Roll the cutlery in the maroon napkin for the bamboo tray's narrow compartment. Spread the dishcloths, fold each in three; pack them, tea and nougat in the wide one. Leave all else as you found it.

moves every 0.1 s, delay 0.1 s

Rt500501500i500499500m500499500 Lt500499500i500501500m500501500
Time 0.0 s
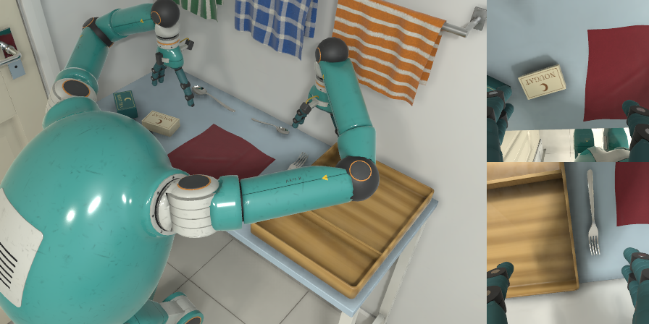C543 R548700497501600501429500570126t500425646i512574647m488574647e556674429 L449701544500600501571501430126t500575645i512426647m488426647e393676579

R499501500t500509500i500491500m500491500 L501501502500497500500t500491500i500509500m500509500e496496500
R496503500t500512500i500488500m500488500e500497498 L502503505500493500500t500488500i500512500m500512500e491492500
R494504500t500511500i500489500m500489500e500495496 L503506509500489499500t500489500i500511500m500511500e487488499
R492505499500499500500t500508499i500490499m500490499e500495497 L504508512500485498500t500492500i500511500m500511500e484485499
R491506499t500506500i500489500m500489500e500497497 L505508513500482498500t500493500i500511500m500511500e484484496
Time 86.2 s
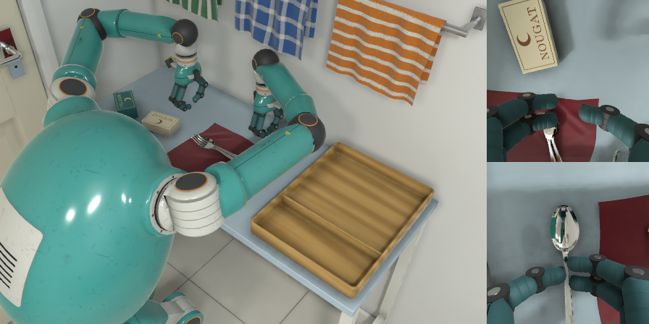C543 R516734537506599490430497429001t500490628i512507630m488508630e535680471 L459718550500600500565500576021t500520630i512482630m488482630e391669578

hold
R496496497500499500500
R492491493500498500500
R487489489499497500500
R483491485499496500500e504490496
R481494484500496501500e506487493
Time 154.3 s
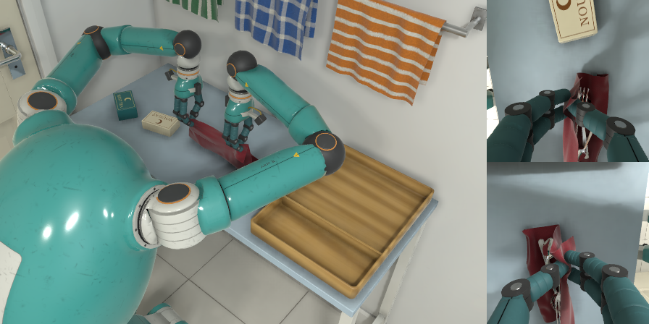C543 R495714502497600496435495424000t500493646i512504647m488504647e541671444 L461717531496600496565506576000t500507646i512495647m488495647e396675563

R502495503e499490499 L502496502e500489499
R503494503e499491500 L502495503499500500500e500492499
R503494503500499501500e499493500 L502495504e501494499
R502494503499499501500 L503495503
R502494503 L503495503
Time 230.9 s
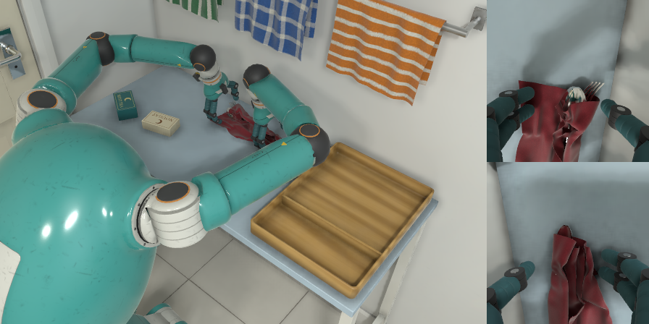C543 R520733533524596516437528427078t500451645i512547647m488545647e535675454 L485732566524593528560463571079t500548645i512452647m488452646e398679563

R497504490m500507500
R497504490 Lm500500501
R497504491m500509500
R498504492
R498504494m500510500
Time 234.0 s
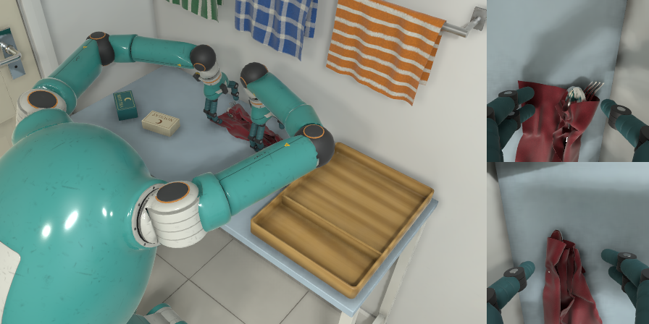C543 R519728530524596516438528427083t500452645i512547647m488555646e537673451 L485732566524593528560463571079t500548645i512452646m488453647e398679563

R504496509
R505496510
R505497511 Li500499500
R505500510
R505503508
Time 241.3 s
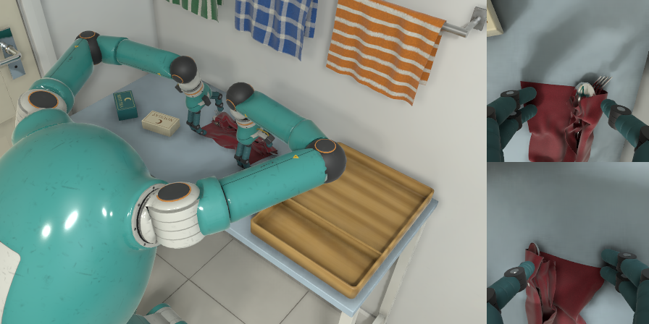C543 R509733512522596517437527427079t500451645i512547647m488547646e542675443 L473732551525593529560462571077t500549645i512455646m488455646e390680564

R495504492m500510500 L492507492i500488500
R494504492 L492507491i500488500
R494504493 L491507491m500489499
R494505493m500509501 L491508491i500488500m500489499
R494505492 L491508491
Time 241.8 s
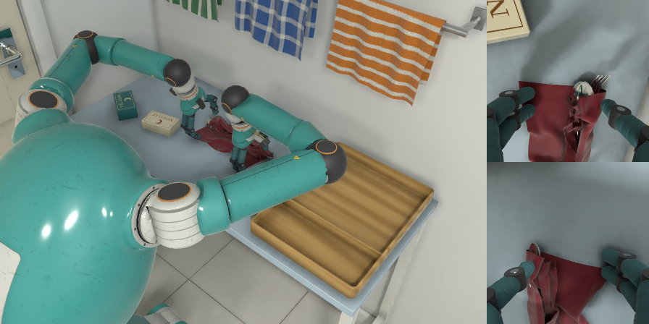C543 R506733509522596517437527427079t500451645i512547647m488548646e542675442 L469732547525593528560462571079t500548645i512453647m488452647e388679564

R494504492 L491507491
R494504492 L491507491m500491500
R494505493m500512500 L492508492i500489499
R495505493 L492507493
R495504494 L493507494m500493500
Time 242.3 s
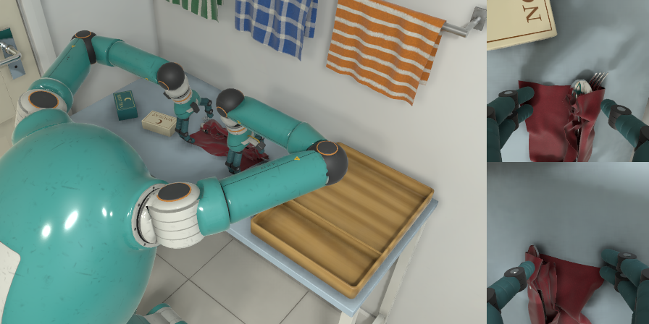C543 R503733505522596517437527427078t500451645i512547647m488546647e542675441 L465732543525593529560462571080t500548645i512452647m488450646e387679564

R496504495 L494507495
Rm500513500
L497507498i500491500m500494500
Rm500513499
Li500492500
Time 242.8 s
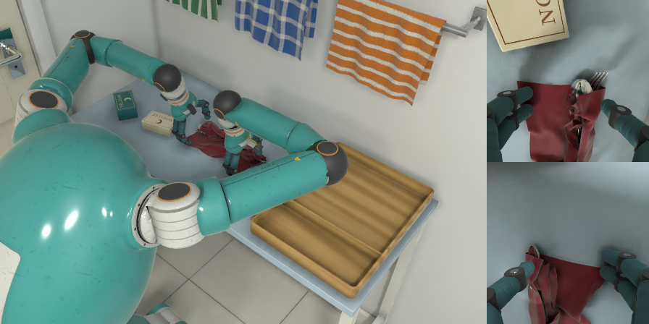C543 R501733504522596517437527427079t500451645i512547647m488547647e542675441 L464732541525593528560462571081t500548645i512451646m488451646e387679564

Lm500495500
hold
Li500492500
R500504498 L499506500
R501504497
R503504495 Lm500495501
R504504494m500509500 Li500493500m500496501
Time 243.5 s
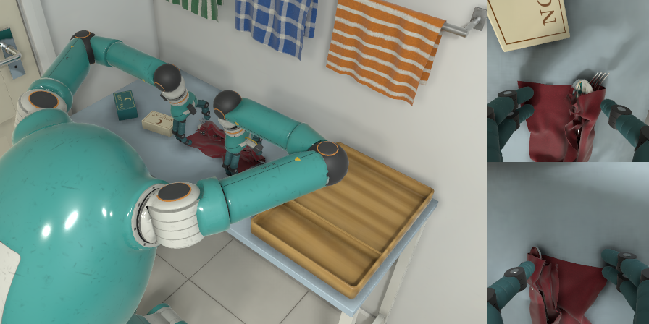C543 R502733503522596517437527427080t500451645i512547647m488550646e543675441 L464732541524593528560463571080t500548645i512451647m488451647e387679564

R505504494 L499505499
R505504494m500506500 L499505500m500496500
R505504494m500505500 L499504500
R505504494m500503500
R504504495m500502500 Li500494500
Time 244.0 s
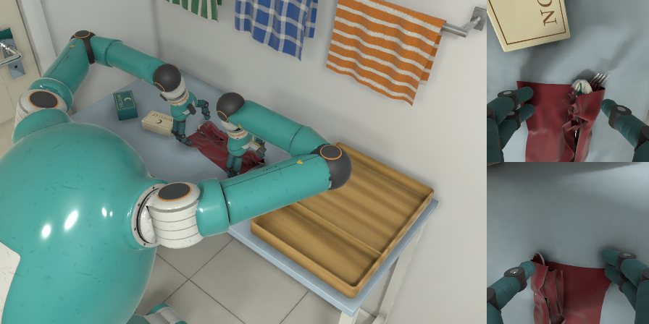C543 R504732501521596517437527427082t500451645i512547647m488553646e544675437 L463732540524593528560463571080t500548645i512451647m488452647e387679564

R503504496m500501500 Li500495500
Rm500500501 Lm500497499
R502503498m500500501 L499504500
Rm500499501 Li500496499
Rm500499501 Lm500498500
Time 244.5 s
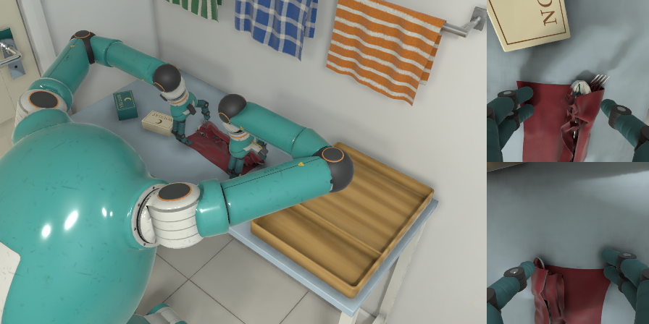C543 R505733499521596517437527427081t500451645i512547647m488551646e545675436 L463732540524593528560463571081t500548645i512451647m488451647e387679564

Rm500498500 Li500496500
R500503498 L498503499m500499500
R499503497m500498500 L497503497i500497500
R498503496m500498501 L495503495i500497500
R496503494 L494503494
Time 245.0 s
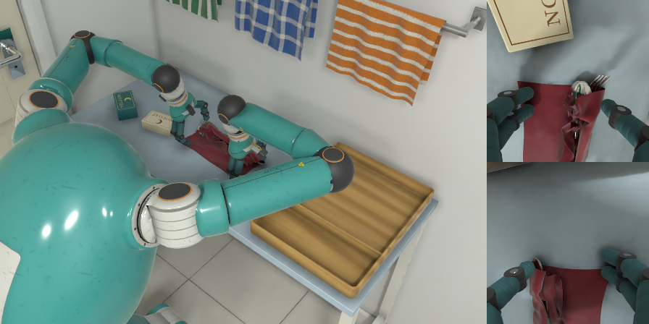C543 R504733499522596517437527427079t500451645i512547647m488548646e545675435 L463732540525593529560462571080t500548645i512452646m488452646e386679564

R495502493 L493503493
R495502493m500504500 L493503492m500498501
R494502493m500506500 L493503492m500498501
R494502492m500507500 L493503493i500496501
R494502492m500508500 L493503493
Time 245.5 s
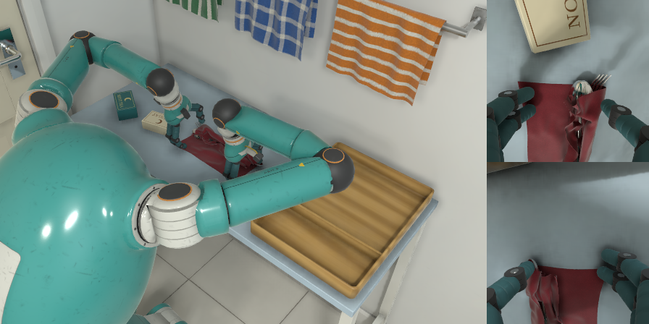C543 R501733495522596517437527427077t500451645i512547647m488543647e545675435 L459732536525593529560462570078t500549645i512453646m488454647e386680564

R495502493499500499500m500508500 L493503493
R495502494m500509500 L494503493m500496500
R495502494m500509500 L494503493i500494500
R496502494m500509500 L495503494m500495500
R497502496m500509500 L496503496i500493500
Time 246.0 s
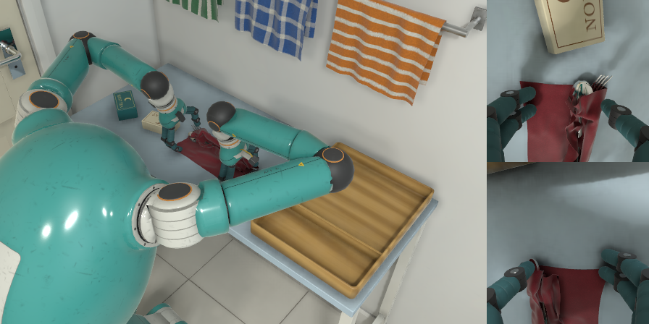C543 R499733492523596516437527427078t500451645i512547647m488546646e545675436 L456732532525593529560462570078t500549645i512454647m488454647e386680564

R498502497m500509500
Rm500509500 L498503499m500494500
Lm500494499
Li500493499
Rt500502500i500498500m500504500 Lt500498500i500496500m500498500
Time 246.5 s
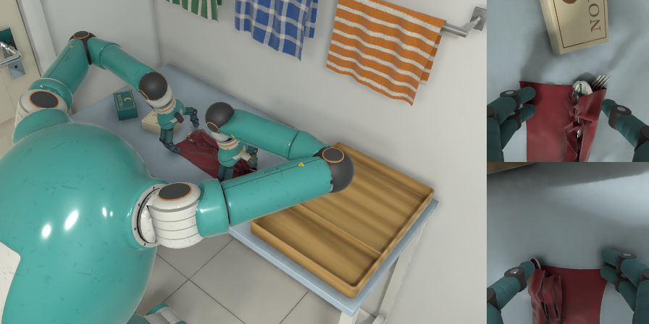C543 R498733491522596516437527427079t500451645i512547647m488547647e545675436 L456732531525593529560462571079t500549645i512453647m488453647e386680564

R499499500500500500500t500510500i500490500m500491500 L500500500499500501500t500490500i500508500m500510500
R499494500500499501500t500512500i500488500m500488500 L500495500t500488500i500512500m500512500
R499488502500499502500t500510500i500488500m500488500 L502490501498500501500t500490500m500512500
R498485503500500503500t500511500i500488500m500488500 L503487500497500503500t500489500i500512500m500512500
R497486505500500504500t500511500i500488500m500488500 L505487500496500504500t500489500i500512500m500512500
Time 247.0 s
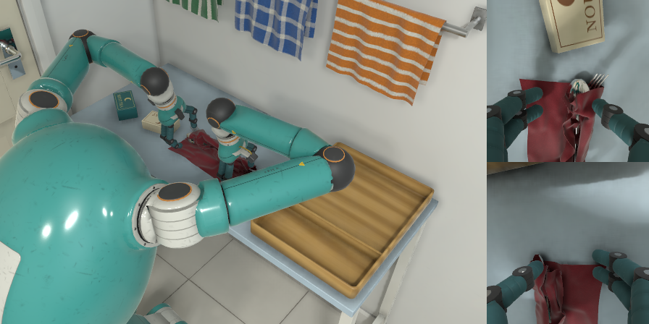C543 R497729492520597516437525426056t500463645i512535647m488537647e545674435 L456729531522594526561466572057t500537646i512463647m488464647e386679564

R495488508499499503500t500501500i500499500m500499500 L507489499495500504500t500499500i500501500m500501500
R493490512499499503500t500505499i500496499m500496499 L509490497495500504500t500495499i500504499m500504499
R492491515499500503500t500505500i500496500m500495500 L511491496496500504500t500495500i500505500m500505500
R492493516499500502500t500505499i500496499m500496499 L512492495496500504500t500495499i500504499m500504499
R492495516499500502500t500500501i500500501m500500501 L513495494496500503500t500500501i500501500m500500501
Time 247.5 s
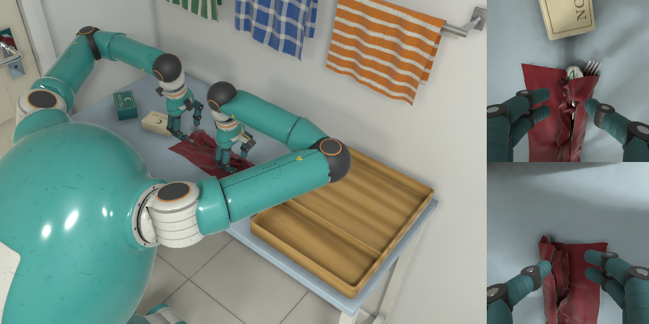C543 R493723498514598514437520425036t500473645i512526646m488527646e542671441 L461723529514598517563478574036t500527645i512473646m488474646e393676563

R492497514499500502500t500501500i500499500m500499500 L511497495497500502500t500499500i500501500m500501500
R494499512t500505499i500496499m500496499 L509498496498500502500t500495499i500504500m500504500
R497500507500500501500t500501500i500499500m500499500 L505499498t500499500i500499500m500501500
R499500503t500504499i500497499m500497499 L502500499499500500500t500496499i500503499m500503499
Rt500499501i500501501m500500501e500497500 Lt500502500i500501500m500500501
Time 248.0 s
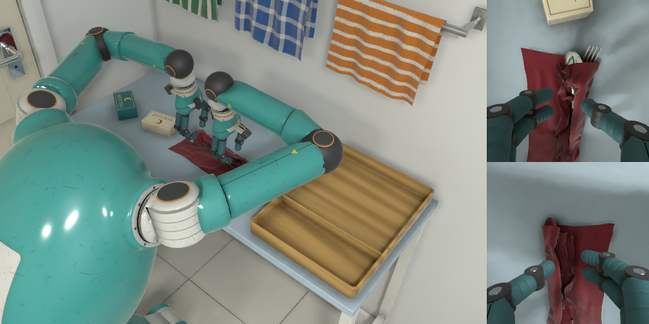C543 R491722503511598513436518425032t500476645i512524646m488525646e540671445 L465722528511598513564483575033t500524645i512475646m488475646e398676562

Le500497500
Lt500502501i500500501m500500501
Rt500499500
hold
hold
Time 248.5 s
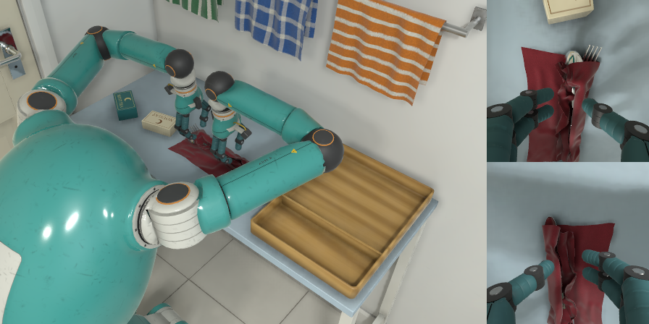C543 R491722504511598513436518425033t500475646i512525647m488525647e540670445 L465722528511599513564483575033t500526646i512475647m488476647e398675562

R499502501t500505500i500494500m500494500 L497501501t500495500i500505500m500506500
R499505502499500501500 L494503501501500500500
R498508503498500501500t500505500 L492505502t500497500i500502500m500502500
R498509503498500502500t500504499i500497499m500497499 L491507503501500499500t500496499i500503499m500504499
R499510503498500502500t500501500i500499500m500499500 L492508502501500499500t500499500i500501500m500501500
R499510502498500502500 L493508501501500499500t500496499i500503499m500504499
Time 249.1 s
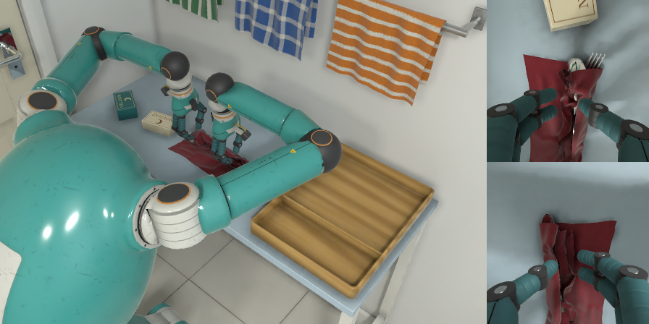C543 R490725505510599511436515425022t500480645i512519647m488519647e539672447 L462724529512598514564481575024t500521645i512480647m488480647e395676563

R500510501 L495508502501500499500t500500501i500501500m500500499
R500510500 L497509501m500499500
R500510500499500500500 L499510501501500500500t500501500m500499500
R500510500 L499510501
R500510500 L499510500
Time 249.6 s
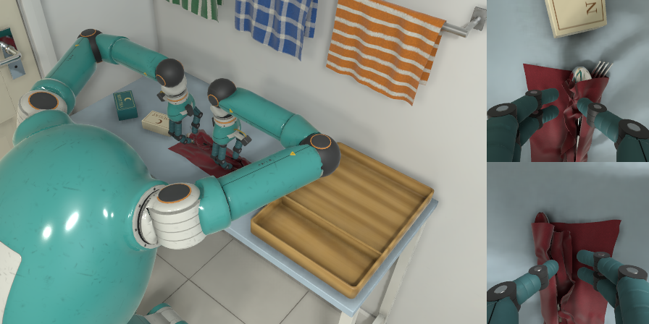C543 R490731505508599509436512424022t500480645i512519647m488519647e539676447 L460729529513598516564479574021t500520646i512481646m488482646e392678564

R500509500500500501500 L500509500
R500507500 L500507500
R501505500 L500506500
hold
hold
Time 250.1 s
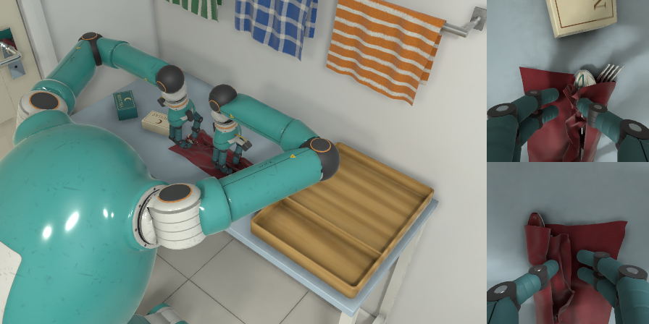C543 R490735505507599508435511424022t500480645i512519647m488519647e539679447 L460733529513598516563479574022t500520645i512481646m488482646e392681564

hold
Rt500505500i500494500m500494500 Lt500495500i500504500m500504500
hold
Rt500505500i500494500m500494500 Li500504500m500504500
Rt500505500i500494500m500494500 Lt500495500i500504500m500505500
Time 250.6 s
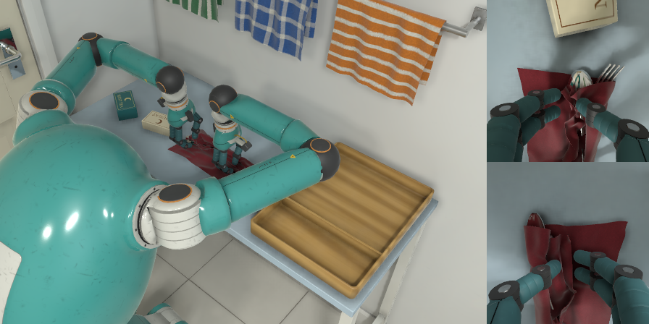C543 R490735505507599508435511424013t500484645i512514647m488514647e539679447 L460733529514598516563479574016t500518646i512484646m488485646e392681564

Rt500505500i500494500m500494500 Lt500495500i500504500
Rt500505500i500494500m500494500 Lt500495500i500504500m500505500
Rt500505500i500494500m500494500 Lt500494500i500504500m500505500
Rt500505500i500494500m500494500 Lt500494499i500504500m500505500
Rt500505500i500494499m500494499 Lt500499499i500504500m500505500
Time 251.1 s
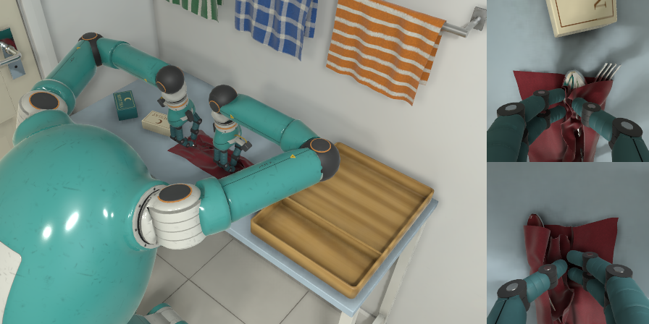C543 R490735505507599508435511424000t500491646i512506647m488506647e539679447 L460733529514598517563479574006t500513646i512490646m488491647e392681564

Rt500505500i500495499m500495499 Li500505500m500505500
R500501500t500505500 L499502500i500505500m500505500
Rt500504499 Li500505500m500505500
Rt500507496i500493497m500493497 Li500505500m500504500
Rt500510495i500491496m500491496 L499501500i500503500m500501500
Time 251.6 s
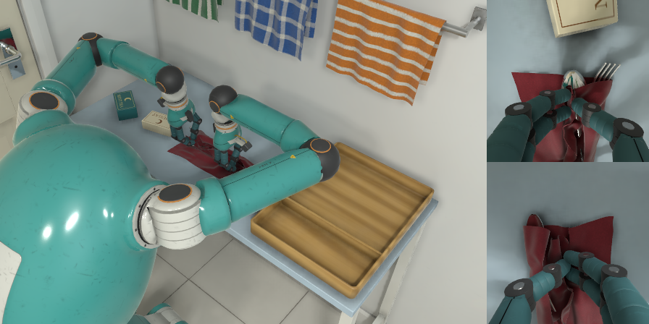C543 R490735505507599508435511424000t500495646i512503647m488503647e540679447 L459733529514598516564479574000t500513645i512496647m488498647e392681564

Rm500491496 Lt500496499i500502499m500503499
Lt500492497i500504497m500505497
Lt500491497i500505497m500506497
R500501500
hold
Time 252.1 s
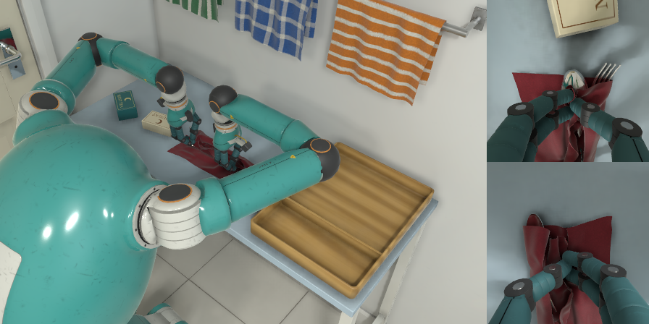C543 R490735505507599508435511424000t500496646i512502647m488502647e540679447 L459733529513598516564479574000t500511645i512498646m488500646e392681564

L499501499
hold
hold
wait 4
R501496502 L501497501
R501491503 L502493502
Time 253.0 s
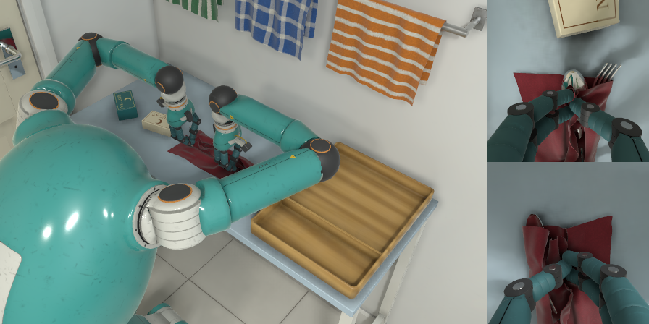C543 R490736505507599508435511424000t500496646i512502647m488502647e540679447 L459733529513598516564479574000t500511645i512498646m488500646e392681564

R502489502 L503491503
R502489502 L502490503
R502489502 L502490502i500504498
R502491502 L502491502
R501494502
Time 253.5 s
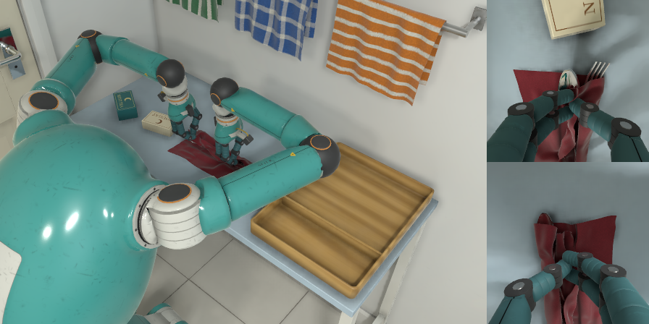C543 R491730506507599508435511424000t500496646i512502647m488502647e539676447 L460729530513598516564479574000t500510645i512499645m488500646e392678564

Rt500499500i500501500m500501500 L500498501
R500500500i500502500m500502500
hold
hold
Rt500501499m500499499
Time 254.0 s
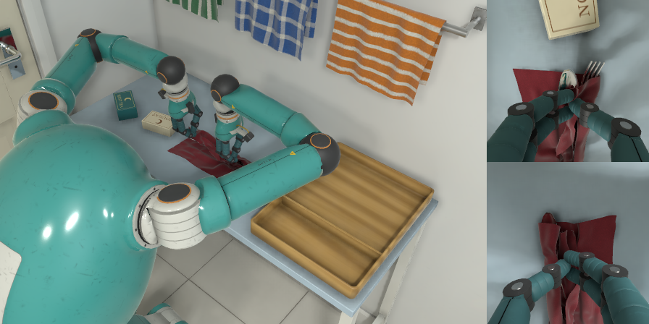C543 R491729507507599508435511424000t500495646i512504647m488504647e539675448 L460727531513598516564479574000t500510645i512499645m488500646e392678564

Rt500502499i500499499m500498499
Rt500503499i500498499
Rt500504499i500497499m500497499
hold
Rt500502499i500499499m500498499 Lm500505498
Rt500500499m500499500
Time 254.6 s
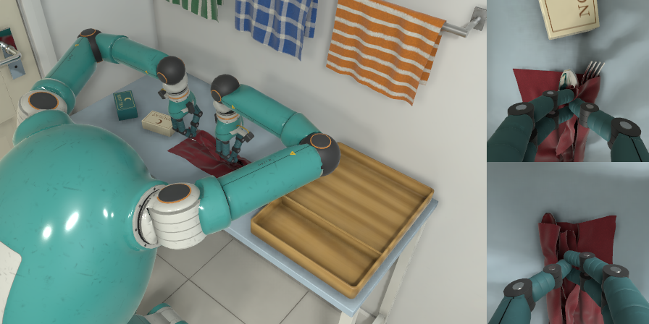C543 R491729507507599508435511424000t500496646i512504647m488504647e539675447 L460727531513598516564479574000t500510645i512499645m488500646e392678564

hold
Rt500503499i500498499m500498499
Rt500505498i500496499m500496498
hold
Rt500503499i500498499m500498499
Rt500502499
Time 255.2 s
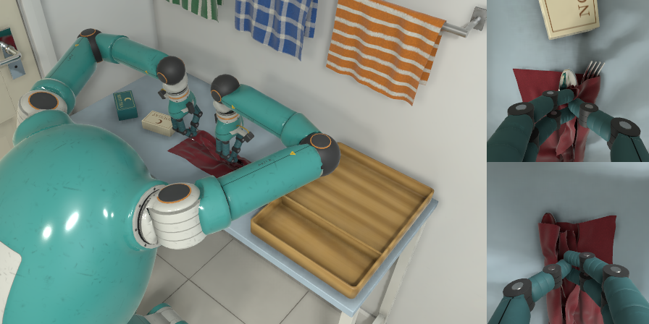C543 R491729507507599508435511424000t500496645i512503646m488503647e539675447 L460727531513598516564479574000t500509644i512499645m488502645e392678564

hold
Rt500503499
Ri500497499m500497499
hold
Ri500498499m500498499
Rt500502499
Ri500499499
Ri500498499
Rt500503499
Ri500497499
hold
Rt500502499i500498499
Rm500498499
hold
hold
Rm500497499
Rt500503499
hold
Rt500502499
Rm500498499
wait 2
R500500500499500500500t500499499i500501500m500501499 L501499501
R500499500499500501500t500490500i500509500m500509500 L502497502499500501500
R499498500499500501500t500483500i500517500m500517500 L503494504498500501500
R500498499498500501500t500483501i500517501m500517501 L503492506498500501500
R499498499498500502500 L503492506498500501500
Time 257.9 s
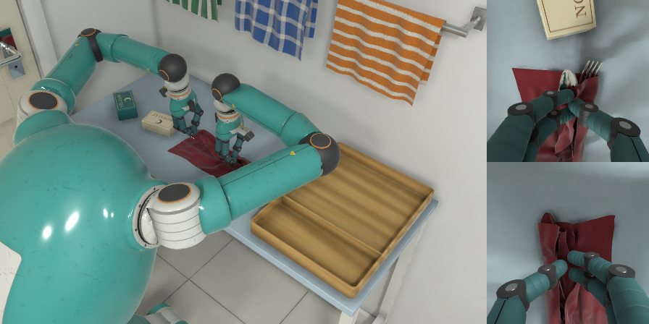C543 R491728507506600507435509424007t500487645i512511646m488511646e539675448 L461726532512598515564481575000t500509644i512499645m488502645e392677564

R499499499498500502500t500495500 L504492506498500501500
R500499500498500502500i500502500m500502500 L504492506499500501500
R500499500498500501500 L504493506499500501500
R499499499498500501500 L503494505499500501500
L502496503499500501500
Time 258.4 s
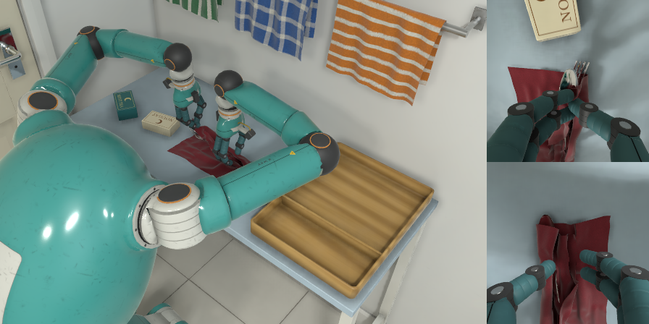C543 R491727506503600503435504424029t500477645i512522647m488522647e539675448 L463722535510599511564485575000t500509644i512499645m488502645e393675563

R500499500 L501497501t500494498
L500499501
Li500505498
Lm500504498
hold
hold
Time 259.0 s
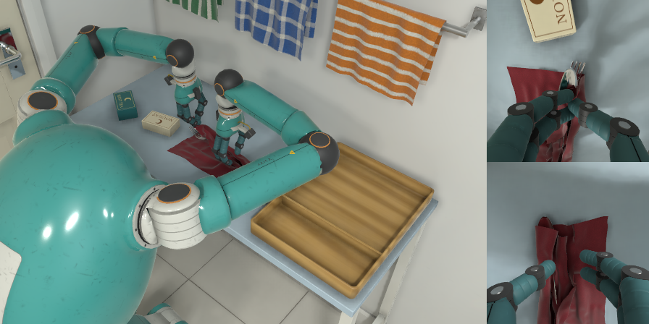C543 R491727506503600502435503424029t500476645i512522647m488522647e539675448 L463721536509599511564486575000t500509645i512499646m488502645e393675563

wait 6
L501498501499500501500
L503496503
L504495504499500501500
L505494505498500501500
L505494506498500501500
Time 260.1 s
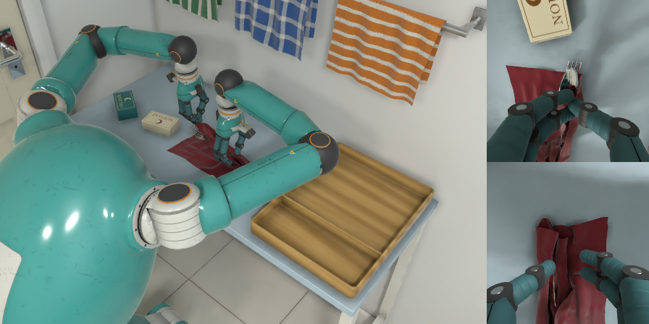C543 R491727506503600502435503424029t500476645i512522647m488522647e539675448 L465719537508599509565488575000t500509645i512499646m488502645e394674563

L505495507499500502500e504495499
L505496507499500502500e504496499
L506497506498500501500e504498499
L506498507498500501500
L505499508
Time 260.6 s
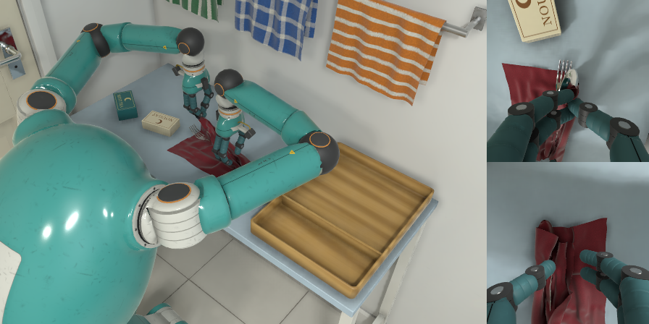C543 R491727506503600502435503424029t500476645i512522647m488522647e539675448 L468717541505600505565493576000t500509645i512499646m488502645e396673563

L505499507499500501500
L506499507499500501500
L506499507499500501500
L505499507499500501500
L503500505
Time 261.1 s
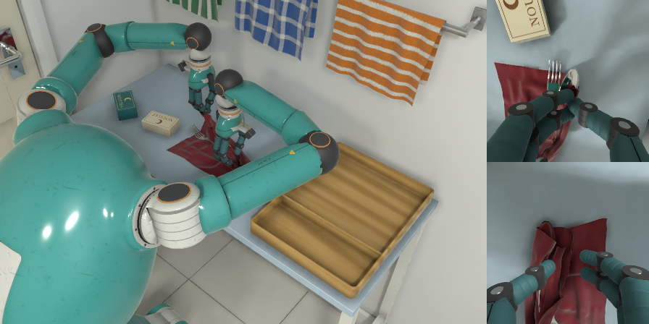C543 R491727506503600502435503424029t500476645i512522647m488522647e539675448 L471716545503600503565496576000t500509645i512499646m488502645e399673562

L502500503
L502500502
hold
hold
hold
R500498500 L501501502499500501500
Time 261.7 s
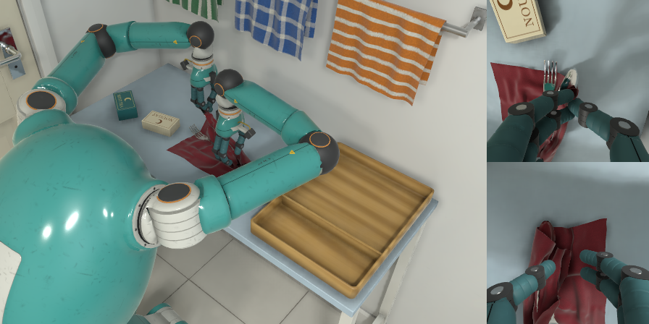C543 R491727506503600502435503424029t500476645i512522647m488522647e539675448 L472716546502600503565496576000t500509645i512499646m488502645e400673562

R501496501 L503502505
R502494502 L505503508
R502493501 L506505510499500501500
R503493501500500501500 L506506510
R503493502 L506506509
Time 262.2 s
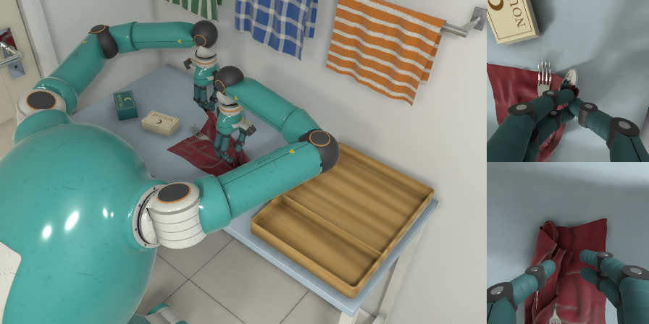C543 R491725507503600502435503424029t500476645i512522647m488522647e539674448 L474718549501600501565499576000t500509645i512499646m488502645e401674562

R503494503 L506505509499500500500
R503494503 L506506509
R503494504 L506507509
R503495504 L506507509
R503496504 L505508508
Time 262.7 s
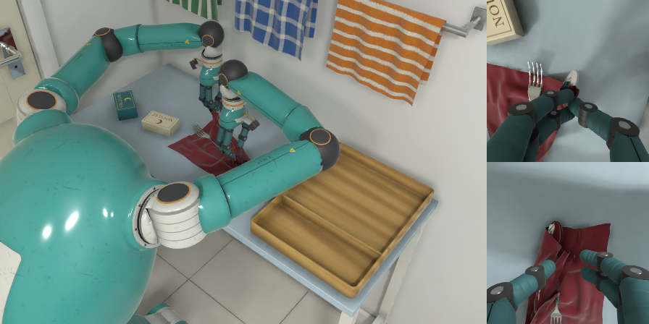C543 R493721508502600502435503424029t500476645i512522647m488522647e539672448 L477721554500600500565500576000t500509645i512499646m488502645e404676561

R504496504499500501500 L504509508
R505496504 L504509508
R505497505 L505509508
R505497505 L505509507
R504497506499500501500 L504509506
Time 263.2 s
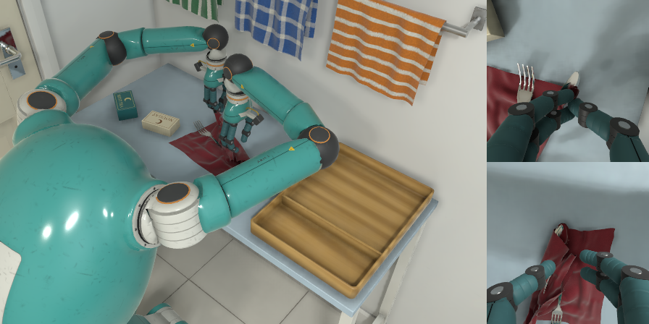C543 R495719511501600501435501424029t500476645i512522647m488522647e538671449 L480726559500600500565500576000t500509645i512499646m488502645e406678560

R504497506 L503509506
R504498505 L503508505
R503499504 L503508504
R503499503 L502507503
R502500502 L501507501i500504499
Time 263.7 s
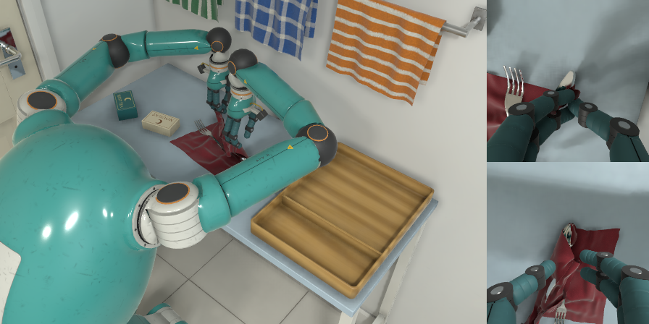C543 R497718513500600500435500424029t500476645i512522647m488522647e537671450 L481730562500600500565500576000t500509645i512500645m488502645e407679560

hold
hold
hold
Lt500494497
hold
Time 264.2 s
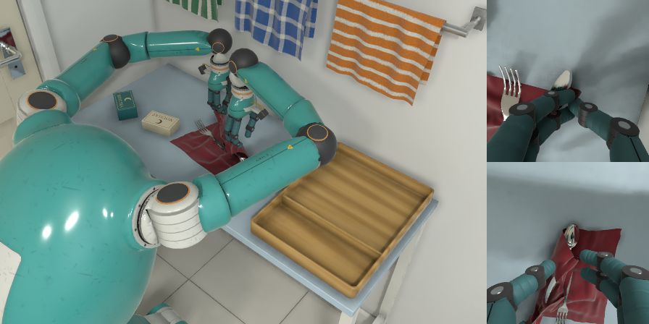C543 R498718514500600500435500424029t500476645i512522647m488522647e537671450 L482731562500600500565500576000t500509645i512500645m488502645e408680560

hold
hold
hold
L500500500
L500497500500500501500t500500499i500496501m500496500
L500492500t500515501i500479502m500480502
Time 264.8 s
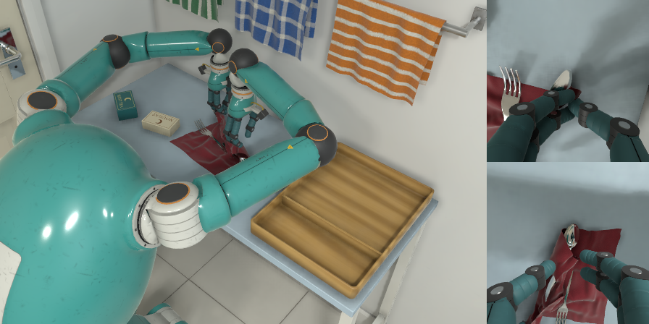C543 R498718514500600500435500424029t500476645i512522647m488522647e537671450 L482731562500600500565500576000t500509645i512500645m488502645e408680560

L500489499t500526501i500469502m500467502
L500488499t500527501i500467501m500465501
L499489499
L499489498
L499489497
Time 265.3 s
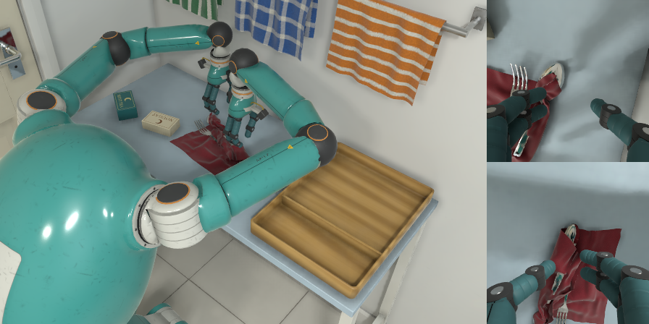C543 R498718514500600500435500424029t500476645i512522647m488522647e537671450 L481725561499600500565501576055t500537646i512465647m488465647e408677559

L498489497
L498491497
L499493497
L499495498
hold
